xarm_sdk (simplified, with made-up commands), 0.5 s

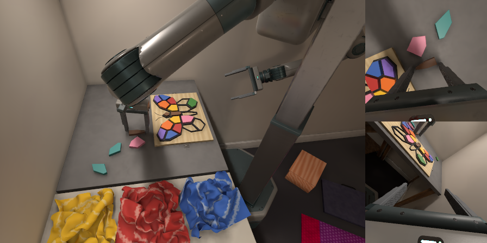R 233 -85 57, 74 54 -41, 65 -39 66, 128. L 417 454 8, 0 -1 -100, 83 56 0, 86. Base. Camera -126 853 691, 42 -59 -69, -78 -62 5
right.set_servo_cartesian([233.2, -85.0, 56.6, 121.8, -39.6, 104.7])
right.set_gripper_position(850)
left.set_servo_cartesian([416.6, 454.3, 7.9, -179.7, 0.2, 124.3])
left.set_gripper_position(570)
base.move(0.0, 0.0, 0.0)

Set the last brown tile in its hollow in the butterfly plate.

right.set_servo_cartesian([233.0, -85.0, 56.6, 121.7, -39.6, 104.8])
left.set_servo_cartesian([416.7, 454.1, 6.6, -179.8, 0.2, 124.3])
left.set_gripper_position(413)
base.move(-0.1, -0.1, 0.0)
